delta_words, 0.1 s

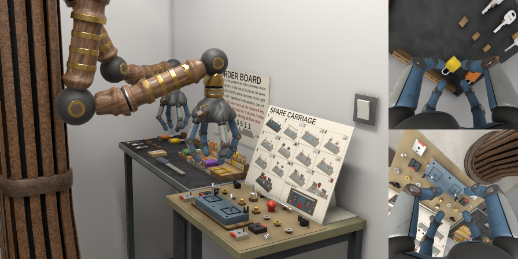R 59 413 1433, 0 100 0, -38 0 92, 78, tips 0 -49 179, 49 0 179, 0 48 179, -48 0 179. L -97 517 2278, 0 100 0, -91 0 -41, 59, tips 0 39 178, 40 0 178, 0 -39 178, -40 0 178. Base. Camera 598, 0 23 97, 100 0 0

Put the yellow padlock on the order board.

R right 0 open 1t500500500i500500500m500500500r500500500 L right 1 tipaway 0 close 4t500500500i500500500m500500500r501500500 B500500500
